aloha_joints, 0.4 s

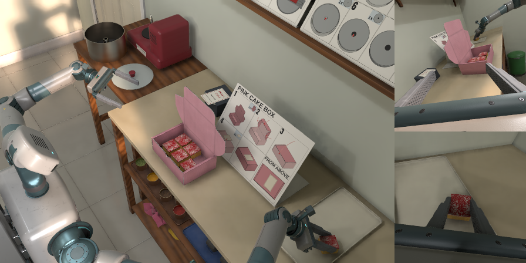R joints 95 56 -103 87 -138 62 79, 816 -539 855, 67 -40 -62, -51 -86 0, 47. L joints 2 75 10 100 148 -58 99, 560 421 985, 47 -87 -14, -87 -43 -22, 128. Torso joints 541. Base. Camera 15 -889 2156, 40 58 -71, 82 -57 0
[0.033, 1.309, 0.169, 1.740, 2.584, -1.021, 1.721, 1.00, 1.654, 0.975, -1.806, 1.515, -2.407, 1.074, 1.381, 0.37, 0.541, 0.000, 0.000, 0.000]

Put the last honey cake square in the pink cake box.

[0.030, 1.308, 0.172, 1.740, 2.584, -1.021, 1.720, 1.00, 1.737, 0.989, -1.810, 1.588, -2.351, 1.128, 1.337, 0.36, 0.542, 0.000, 0.000, 0.000]
